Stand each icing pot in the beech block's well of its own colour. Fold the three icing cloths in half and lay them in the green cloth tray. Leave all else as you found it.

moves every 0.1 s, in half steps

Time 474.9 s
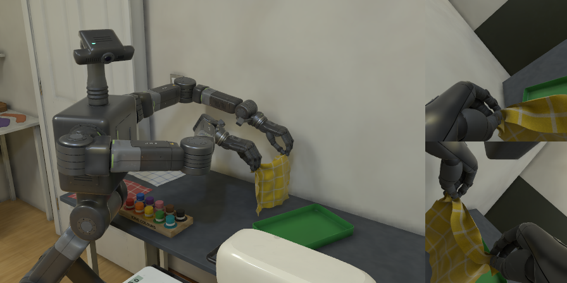C520 R535654595536592487587462469000t516554622i521567625m504563624r487561621l472563609e486616530 L567651621531593479422537551000t520442618i520430625m504449622r487441621l473438609e470605687

R512514487499516498500 L532506465498514494500
R514512485499514498500 L530508466499514496500
R514508480499512498500 L530506466497512497500l500501500
R516504473500510500500e501496497 L527502463496508495500
R519500464500508500500 L524498460498504494500
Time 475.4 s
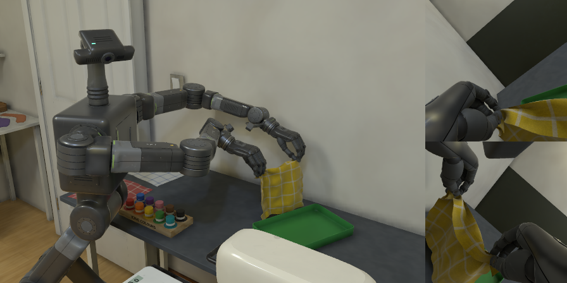C520 R539657590535592482582461458000t516554622i521567625m504563624r487561621l472563609e486618531 L576654611531591473430541558000t520441618i520430625m504449622r487441621l473439609e479609679

R520496459500506500500 L521496457499502496500e526498472
R517496458499504498500 L518498455499500496500
R517498458499504498500 L518498455498498494500
R520500459499506498500 L518500455496498495500
R520502459499506498500 L518504455497498497500
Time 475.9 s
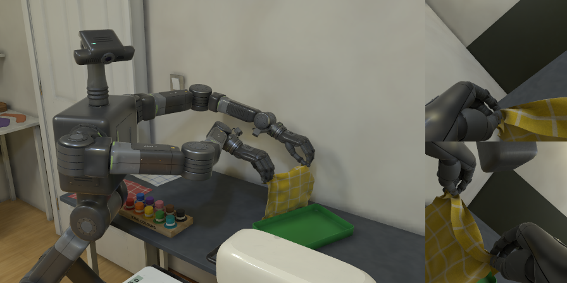C520 R545657579535592480579460454000t516554622i521567625m504563624r487561621l472563609e487618524 L583654600535589471431545557000t520441618i520430625m504449622r487441621l473439609e487609671

R517504458499506498500 L519506457499496496500
R517506458499506498500 L519508457499496496500
R518508460499506498500 L517514458
R517512462500504500500e502500480 L516520461497498497500
R517518464500504500500 L515522463
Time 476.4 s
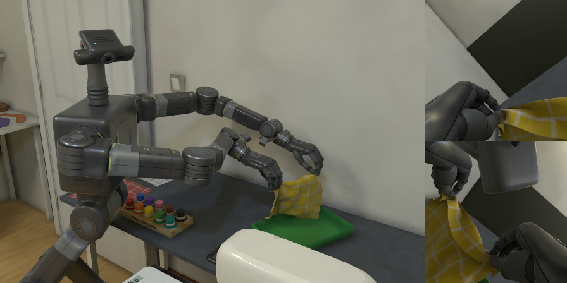C520 R551660569534591477577459451000t516554622i521567625m504563624r487561621l472563609e488619517 L589658589537588470431548555000t520441618i520430625m504449622r487441621l473439609e493610662

R515520465 L513526466499498496500
R514526468 L512530466
R512528468e497522480 L512534468
R511530471e494534483 L511534471497500497500
R510528473e493532486 L510532473
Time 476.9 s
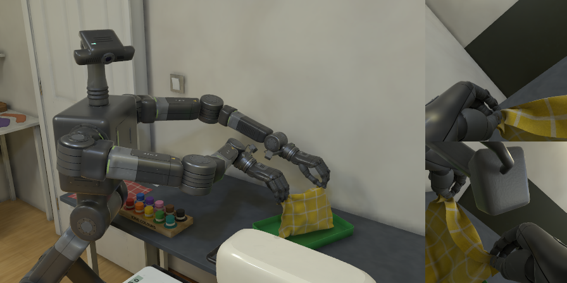C520 R555667561534591477576459450000t516554622i521567625m504563624r487561621l472563609e487624512 L593666581539587469432549554000t520441618i520430625m504449622r487441621l473439609e497617653

R509526478 L507530476
R506524481 L506524481499500498500
R503520484 L504520486
R503512490 L500512489499500498500
R502504493 L499506492
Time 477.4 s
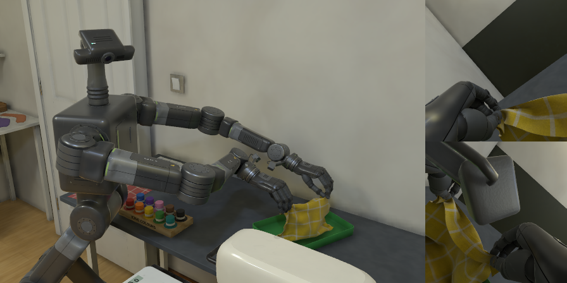C520 R557674556534591477576459450000t516554622i521567625m504563624r487561621l472563609e486628509 L595674577540586468432551553000t520441618i520430625m504449622r487441621l473439609e497626647

R499500496
hold
R497498499
hold
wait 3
L495494498
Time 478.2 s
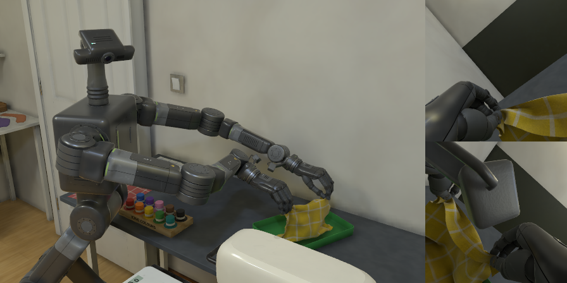C520 R558674556534591477576459450000t516554622i521567625m504563624r487561621l472563609e486628509 L596674576540586468432552553000t520441618i520430625m504449622r487441621l473439609e497627646

hold
hold
hold
hold
R497490499 L496490499
R496482501 L494482502
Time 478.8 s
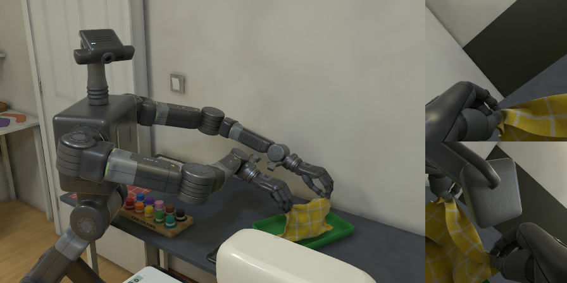C520 R558673556534591477576459450000t516554622i521567625m504563624r487561621l472563609e486628509 L595673576540586468432552553000t520441618i520430625m504449622r487441621l473439609e497626647

R493472505 L493470505
R491464510 L490462508503500501500e505452515
R490454514 L488452515
R487448517e506470511 L487444517503500503500
R486442522 L484442520
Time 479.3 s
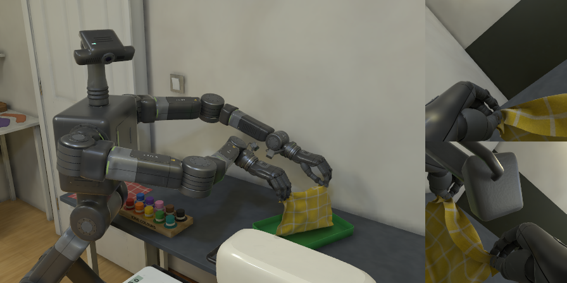C520 R556662560534591477576458450000t516554622i521567625m504563624r487561621l472563609e488623510 L594662580539587469432550554000t520441618i520430625m504449622r487441621l473439609e497614652

R484442527 L481442524501500502500
R481450530 L479450531501500504500
R477454536501498502500 L476452534503500503500
R474462541501494502500 L473460539503502503500
R472468546503492501500 L471468544503502503500
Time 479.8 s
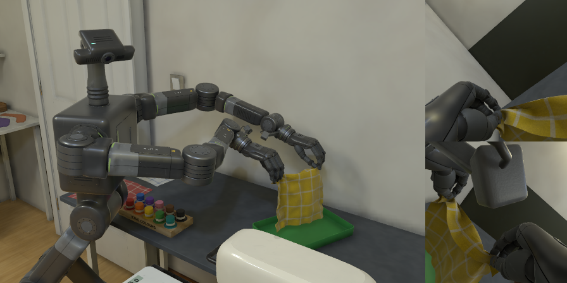C520 R550651570534591478578460452000t516554622i521567625m504563624r487561621l472563609e488617516 L588650590537588471431547555000t520441618i520430625m504449622r487441621l473439609e493605662

R470476549503494501500 L468476549503502503500e475490543
R471482550501492502500e498486537 L468478549503504503500
R472488548500492500500 L470486549504504505500
R473494543500492500500 L473494543
R475498536500494500500 L477498536501502504500
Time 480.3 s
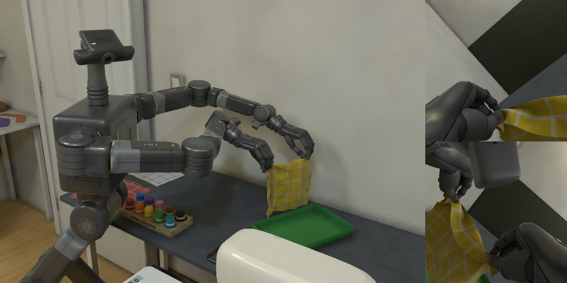C520 R543648583535592481581461457000t516554622i521567625m504563624r487561621l472563609e487615525 L581648604533590472431543558000t520441618i520430625m504449622r487441621l473439609e485605673

R482500527500496500500 L482498527
R488500519502496499500 L487498517
R491498512 L491498510503502501500
R493498505 L493498505
L496498499500500500500
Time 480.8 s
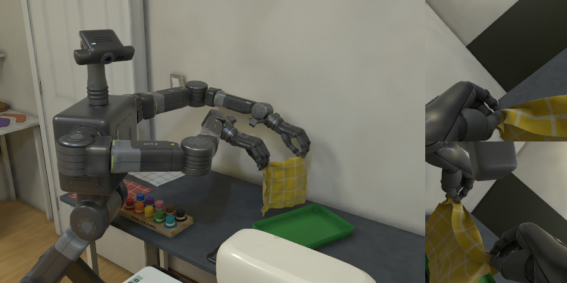C520 R541648587535592482582461459000t516554622i521567625m504563624r487561621l472563609e487616528 L579648608532591473431542559000t520441618i520430625m504449622r487441621l473439609e482606676

hold
hold
L497496499
hold
hold
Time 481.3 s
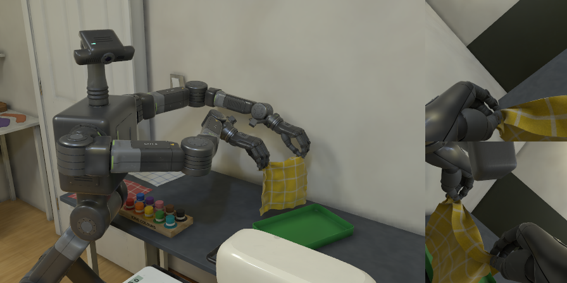C520 R541648588535592482582461459000t516554622i521567625m504563624r487561621l472563609e487616528 L579648608532591473431542559000t520441618i520430625m504449622r487441621l473439609e482606677

hold
hold
hold
hold
hold
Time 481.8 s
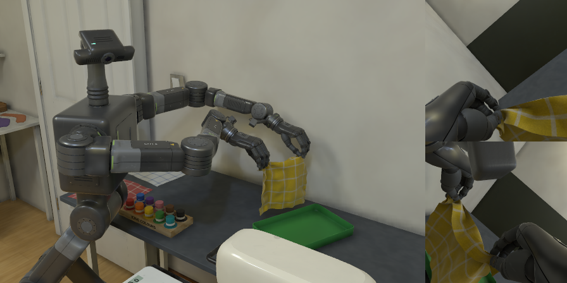C520 R541648587535592482582461459000t516554622i521567625m504563624r487561621l472563609e487616528 L579648608532591473431542559000t520441618i520430625m504449622r487441621l473439609e482606677

hold
hold
hold
hold
hold
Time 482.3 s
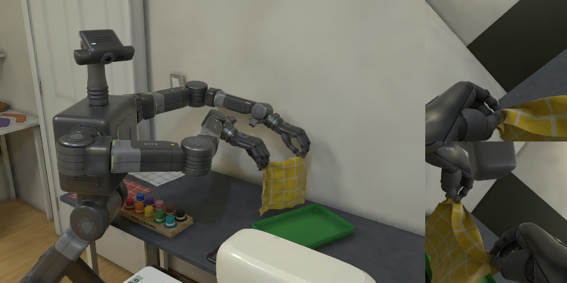C520 R541648587535592482582461459000t516554622i521567625m504563624r487561621l472563609e487616528 L579648608532591473431542559000t520441618i520430625m504449622r487441621l473439609e482606677

hold
hold
R497502499 L497502499
R496508499 L496508499
R494514502500498500500 L494514502
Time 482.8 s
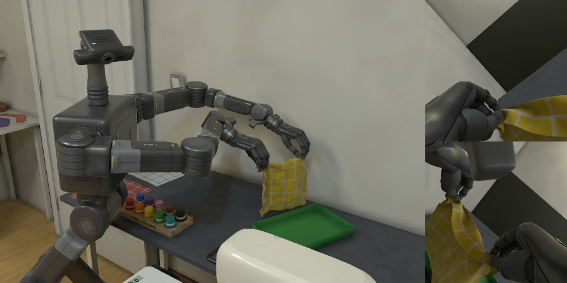C520 R541650588535592482582461459000t516554622i521567625m504563624r487561621l472563609e487616528 L578649608532591473431542559000t520441618i520430625m504449622r487441621l473439609e482607677

R495520504 L495518504
R496528501500498500500 L496526499
R499532496500498500500 L498530494
R504530486e500512494 L503528484499500498500
R509524478e502506487 L510522475
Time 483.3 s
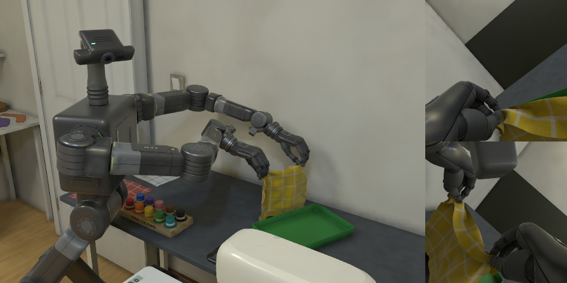C520 R541657587535592483583461460000t516554622i521567625m504563624r487561621l472563609e486620528 L579656607532591472431542558000t520441618i520430625m504449622r487441621l473439609e482610676

R512516468500504500500 L513512466499500498500
R515508463500506500500 L515506463499500498500
R516504461499508498500 L515504463499498496500e520498474
R517504462499508498500 L515508463e522496471
R517506462499508498500 L516508461497498497500
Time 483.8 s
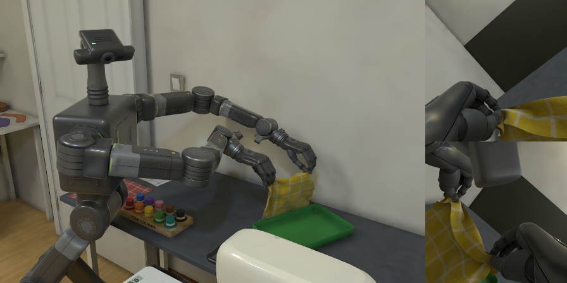C520 R546661577535592480580460455000t516554622i521567625m504563624r487561621l472563609e487621522 L584660597534590471431545557000t520441618i520430625m504449622r487441621l473439609e488611669

R517508462499508498500 L515512463497496497500
R517512464499508498500 L513516466499496496500
R516516467499506498500 L513516466499496496500
R514520468499506498500 L513520466497498497500
R513522466500506500500 L514520468499498496500
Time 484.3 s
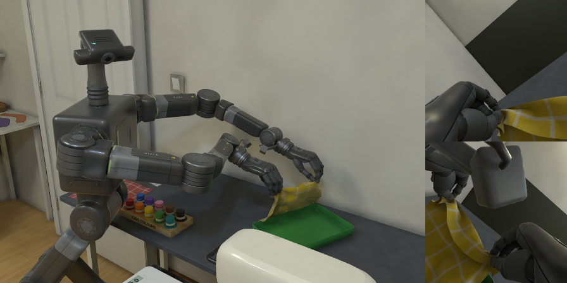C520 R551665568535591477577459451000t516554622i521567625m504563624r487561621l472563609e487624518 L589665588537588470431548554000t520441618i520430625m504449622r487441621l473439609e493612660

R512524468500504500500 L511524471499498498500
R513524470e499506485 L510522469499498496500
R513526470 L509528471
R512526473 L511526471499500496500
R510526473e495524485 L510526473497500497500
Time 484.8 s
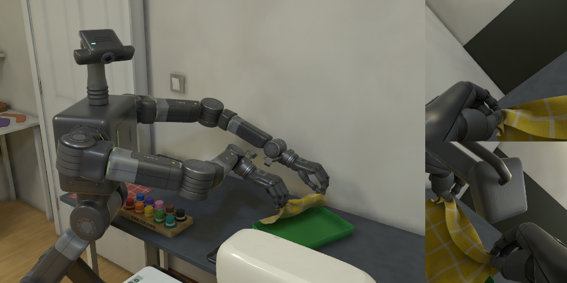C520 R555673561534591477576459450000t516554622i521567625m504563624r487561621l472563609e487627513 L593673581540587469432550553000t520441618i520430625m504449622r487441621l473439609e497619652

R508524476e492532488 L507522478
R508520480 L506518481499500498500
R505516483 L503514484499500498500
R502510489 L500510487499500498500
R500504494 L500502494
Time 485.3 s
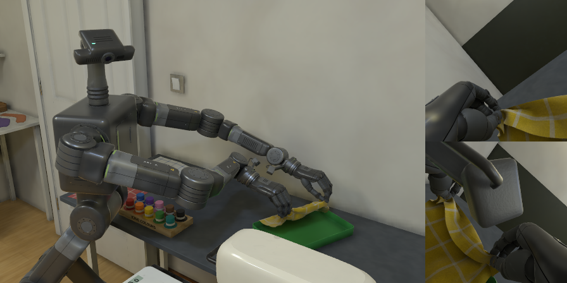C520 R557678557534591477576459450000t516554622i521567625m504563624r487561621l472563609e485632510 L595678577540586468432551553000t520441618i520430625m504449622r487441621l473439609e497628647

R499500496 L499500496
hold
hold
hold
hold
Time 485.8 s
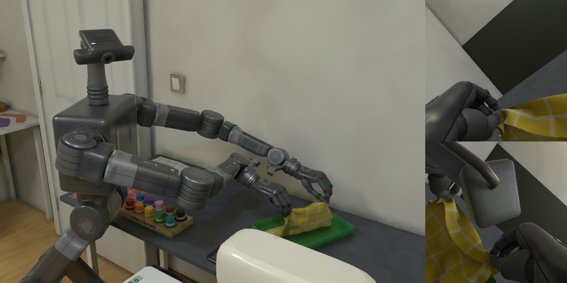C520 R557678556534591477576459450000t516554622i521567625m504563624r487561621l472563609e485632510 L595678577541586468432551553000t520441618i520430625m504449622r487441621l473439609e497629646

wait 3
R499500498 L497498497
R499504496500502500500 L498502494
R500508494501504502500 L501506491
R501512491503504501500 L505510490499500498500
R503518490503504501500 L507514489
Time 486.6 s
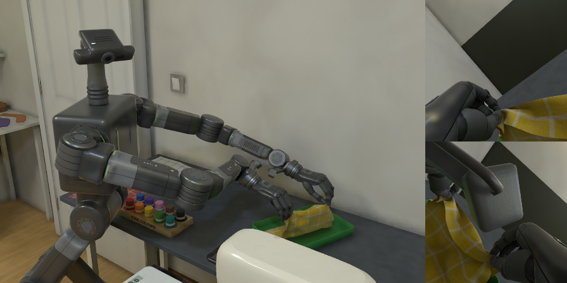C520 R558681555533592477575460448000t516554622i521567625m504563624r487561621l472563609e485633511 L597680575541585468433552553000t520441618i520430625m504449622r487441621l473439609e496633643

R504522488501506502500 L506518487
R503524490501506502500 L506520487
R501524491503506503500 L507524489
R498524494503506503500 L506524494
R497526499503508503500 L503526497
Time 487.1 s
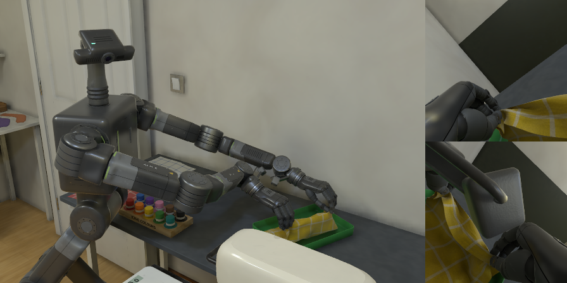C520 R559688554529593477573463443000t516554622i521567625m504563624r487561621l472563609e483636513 L599687573541585468433552553000t520441618i520430625m504449622r487441621l473439609e495641634

R495524504503506503500 L501524502500500500500
R493520509503504503500 L498522507501500502500
R490520514503502503500 L494520513503502503500
R489520517503502503500 L491518516503502503500
R489516517503502503500 L491516518504502505500
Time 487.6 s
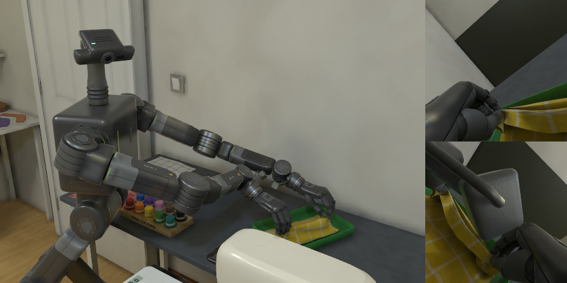C520 R557695557525594479572467439000t516554622i521567625m504563624r487561621l472563609e482640519 L598694576538587469432550554000t520441618i520430625m504449622r487441621l473439609e494644631

R487514517503502503500 L490514519504502505500
R485512518 L488512521504504505500
R486510520503500501500 L486512522506504504500
R486508522 L489506523503504503500
R486508520501500502500 L488504519503504503500
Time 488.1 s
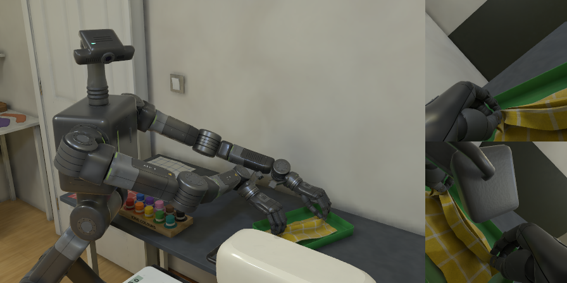C520 R554698563523595480573469438000t516554622i521567625m504563624r487561621l472563609e480642524 L596698582534589470432545558000t520441618i520430625m504449622r487441621l473439609e493645633

R487504517e498496518 L489504517
R491502510 L490502514503502501500
R494500506 L493500509
R493500505 L495498504
hold
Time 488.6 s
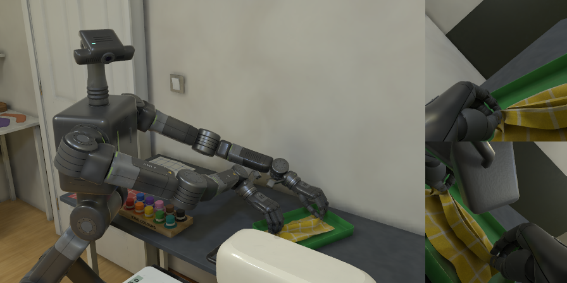C520 R552699566523595480573470438000t516554622i521567625m504563624r487561621l472563609e480641527 L594699585532590471433543560000t520441618i520430625m504449622r487441621l473439609e493645636

L496496499
hold
hold
R498496501 L496494499501500502500
R498494501 L494492502
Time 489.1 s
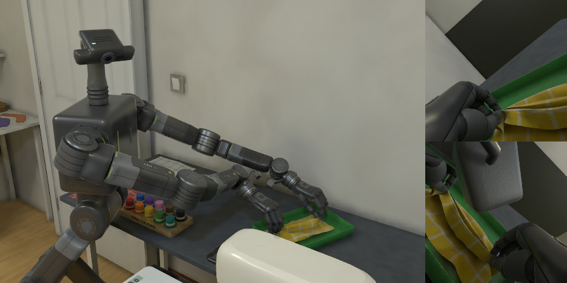C520 R552699566523595480573470438000t516554622i521567625m504563624r487561621l472563609e480641527 L594699585532591472432542560000t520441618i520430625m504449622r487441621l473439609e492645637

R499490503 L494490502
R497488503503500501500 L492488503
R496486506503500503500 L489486506503502501500e502486523
R496486506 L486486509503502503500
R495490510503500503500 L487490511503502503500
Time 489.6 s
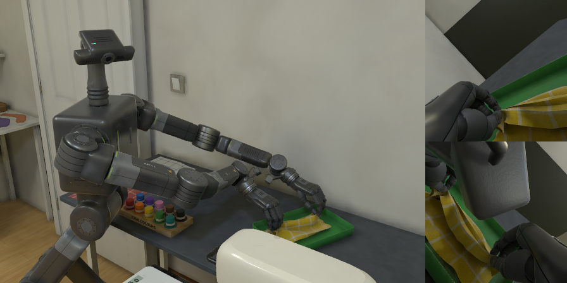C520 R552697568521596482573472438000t516554622i521567625m504563624r487561621l472563609e480640527 L592696588530591473432541561000t520441618i520430625m504449622r487441621l473439609e492643643

R493494511 L488494513503502503500
R493500509503500501500 L488496515503502503500
R493504509503500501500 L489500512503502503500
R495510504 L494506506
R497514499 L496512501
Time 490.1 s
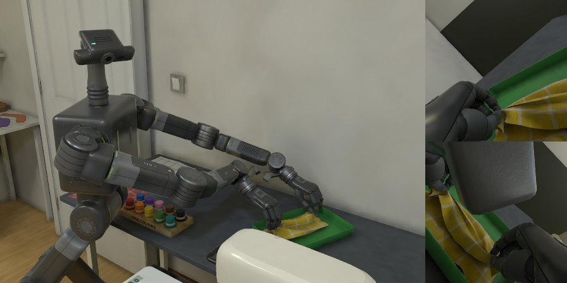C520 R551698571519597483574474437000t516554622i521567625m504563624r487561621l472563609e479641529 L590698591528593474432538563000t520441618i520430625m504449622r487441621l473439609e492642646

R500514494 L498516494501500502500
R500512494 L499514492
R500508494 L501510491
R500506494 L500506494
L499502492
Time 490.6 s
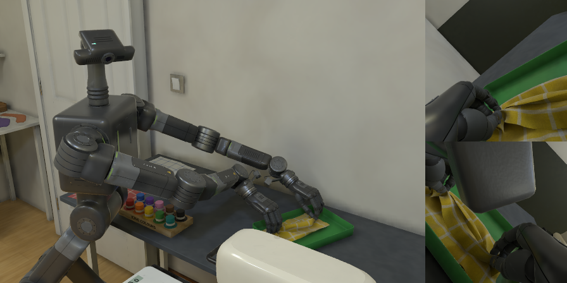C520 R551702569519597484574475437000t516554622i521567625m504563624r487561621l472563609e479642530 L591701589527593474432537563000t520441618i520430625m504449622r487441621l473439609e492644641

R499500496 L499500496
hold
hold
R497498497
hold
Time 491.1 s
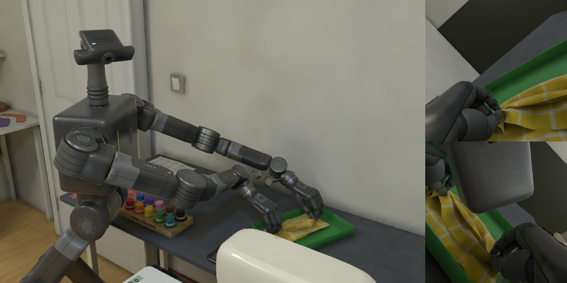C520 R551702569519597484574475437000t516554622i521567625m504563624r487561621l472563609e479642529 L591702589527593475432537563000t520441618i520430625m504449622r487441621l473439609e492644641

Rt503524486
Rt502512493i500488496m500496498r500503500l500503500 Lt498496497i500512497m500498500r500497501l499496501
Rt500487501i500498499m500504500r500508500l500508500 Lt496519504i500504499m500487502r500491501l499490501
Rt499474503i500505501m500509501r501510500l501509500 Lt495535506i501498500m500480503r501490500l500490501
Rt499467502i499507500m500510501r500509500l500509500 Lt495537506m500482502r500491500l501491500
Ri500507501 Lt498526503m500488501r500494500l501494499
